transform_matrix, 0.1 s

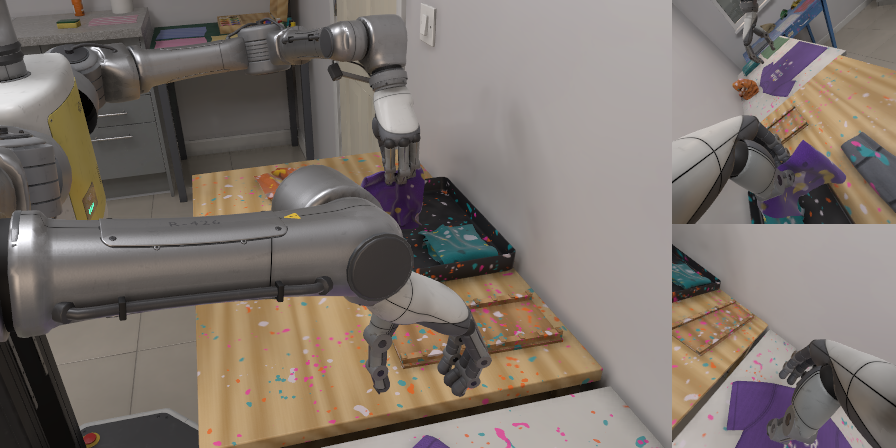R 514 -497 981, -8 1 -100, 100 0 -8, 59, tips 12 13 134, 25 88 135, 7 88 135, -11 89 131. L 635 -23 988, 6 16 -99, 0 99 16, 1, tips 18 -44 132, 24 -62 134, 6 -62 135, -11 -58 131. Base. Camera 350 -932 1427, 17 85 -49, 98 -22 -4
right matrix: -0.004 0.997 -0.083 0.514 1.000 0.005 0.006 -0.497 0.007 -0.083 -0.997 0.981; gripper: 0.059; thumb: 0.012 0.013 0.134; index: 0.025 0.088 0.135; middle: 0.007 0.088 0.135; ring: -0.011 0.089 0.131
left matrix: -0.998 -0.002 0.065 0.635 0.008 0.988 0.156 -0.023 -0.064 0.157 -0.986 0.988; gripper: 0.001; thumb: 0.018 -0.044 0.132; index: 0.024 -0.062 0.134; middle: 0.006 -0.062 0.135; ring: -0.011 -0.058 0.131
base: 0.000 0.000 0.000

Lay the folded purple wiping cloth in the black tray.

right matrix: -0.004 0.997 -0.083 0.515 1.000 0.004 0.007 -0.497 0.007 -0.083 -0.997 0.981; thumb: 0.013 0.013 0.134; middle: 0.007 0.089 0.135; ring: -0.011 0.088 0.131
left matrix: -0.997 -0.003 0.073 0.659 0.010 0.985 0.174 0.011 -0.073 0.174 -0.982 0.985; gripper: 0.000; thumb: 0.018 -0.051 0.130; index: 0.024 -0.058 0.133; middle: 0.006 -0.060 0.134
